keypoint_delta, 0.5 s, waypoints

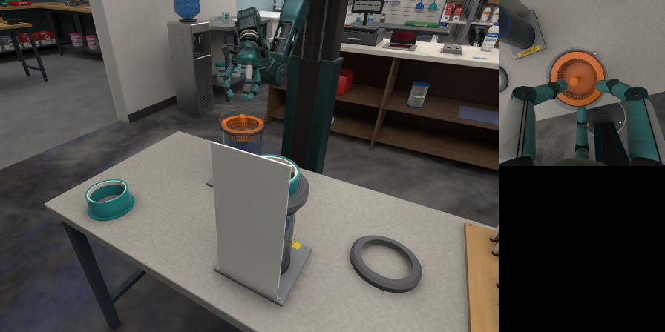R -21 311 903, -15 95 -28, -22 24 94, 53, tips 0 -35 152, 29 17 152, -30 17 152. Base. Camera 620, 1 54 84, 100 -1 0

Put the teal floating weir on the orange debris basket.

R498496515513485443487515561t500467500i530517500m470517500 B500500500
